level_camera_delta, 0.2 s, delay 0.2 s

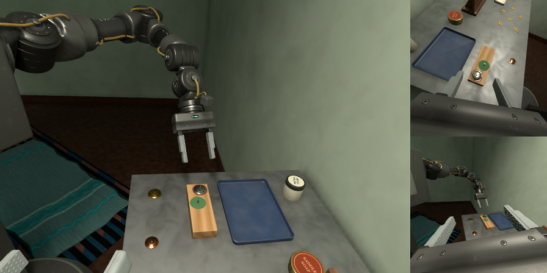R -111 243 131, 18 7 98, 94 -31 -15, 110. L 23 421 550, 23 74 -64, -94 0 -33, 68. Camera 1339, 5 54 84, 100 -10 0

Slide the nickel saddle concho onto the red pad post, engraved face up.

R500500500 L496484514500500500500
